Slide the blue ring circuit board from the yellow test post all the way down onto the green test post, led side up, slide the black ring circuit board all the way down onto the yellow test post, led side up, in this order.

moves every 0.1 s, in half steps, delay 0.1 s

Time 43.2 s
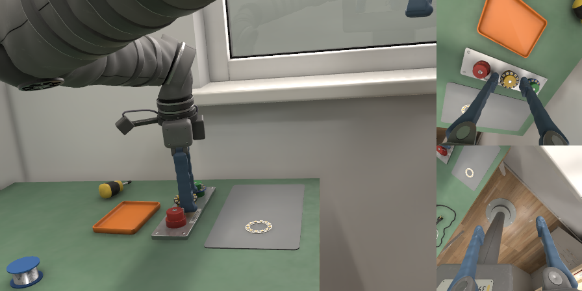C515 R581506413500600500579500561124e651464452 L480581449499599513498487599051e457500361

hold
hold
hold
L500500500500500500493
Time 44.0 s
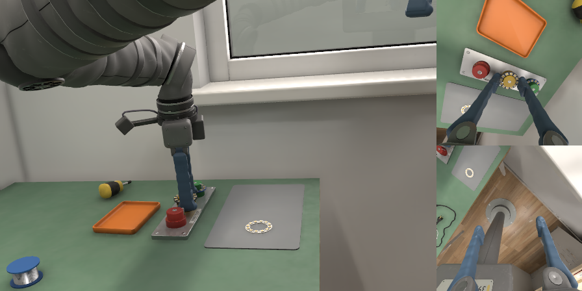C515 R581506413500600500579500561124e651464452 L480581449499599514498486599042e458500361

L500500498485500495500
L500502498485498495500
L500504498
L500506500
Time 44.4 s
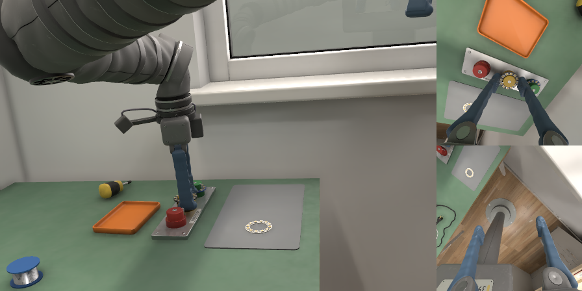C515 R581506413500600500579500561124e651464452 L480581449501600507497493600042e460499364

L500510500
L500512500
L500512500
hold
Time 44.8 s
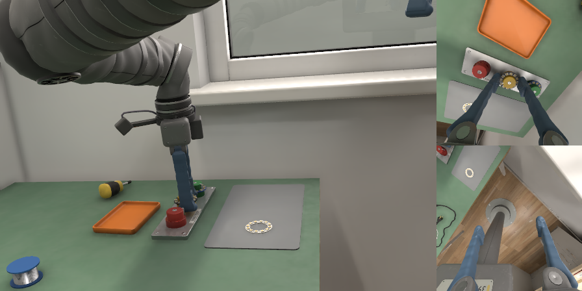C515 R581506413500600500579500561124e651464452 L480582449502600506497494600041e461500365

hold
hold
L500502498500500500510
L500502500500500500507
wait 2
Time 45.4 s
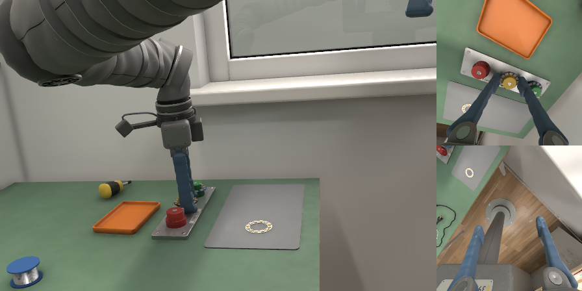C515 R581506413500600500579500561124e651464452 L480583449502600506497494600041e461500365

hold
hold
hold
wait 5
L500480500
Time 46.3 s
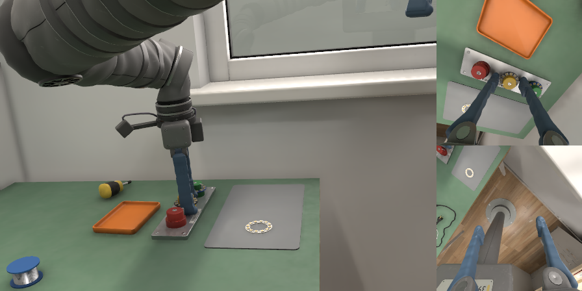C515 R581506413500600500579500561124e651464452 L480583449502600506497494600049e461500365

L501456496500500500521
L505426487
L509408473
L514406456
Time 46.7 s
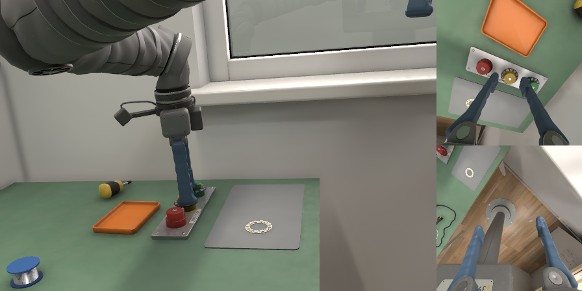C515 R581506413500600500579500561124e651464452 L481576448502600506497494600062e459497365

L519416443
L520432439e463470456
L517446444
L514460458
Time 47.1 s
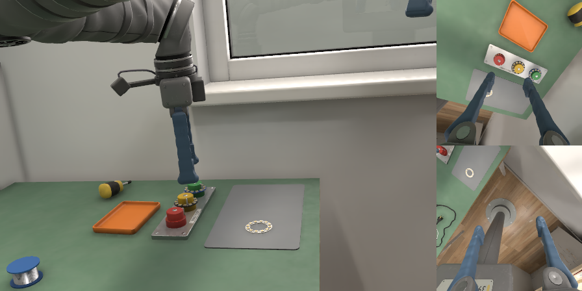C515 R581506413500600500579500561124e651464452 L483562439501600507497493600070e453489358

L510472469
hold
hold
L501498496
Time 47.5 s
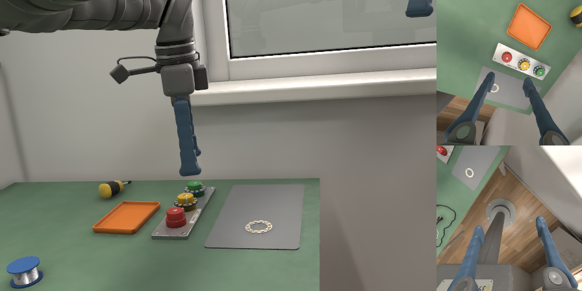C515 R581506413500600500579500561124e651464452 L485558435502600506497494600070e450487354

hold
hold
hold
hold
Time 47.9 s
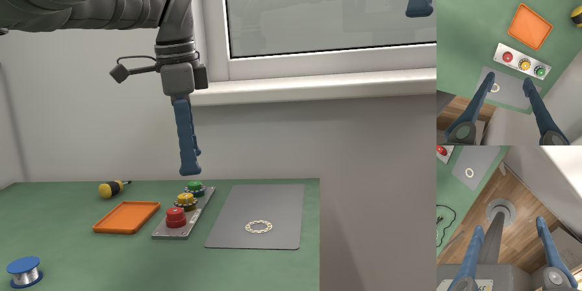C515 R581506413500600500579500561124e651464452 L485558434502600506497494600070e450487354

hold
hold
hold
hold
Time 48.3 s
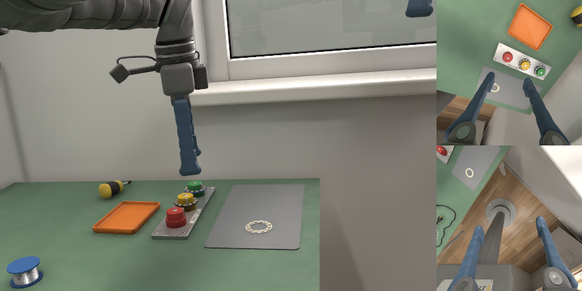C515 R581506413500600500579500561124e651464452 L485558434502600506497494600070e450487354

done
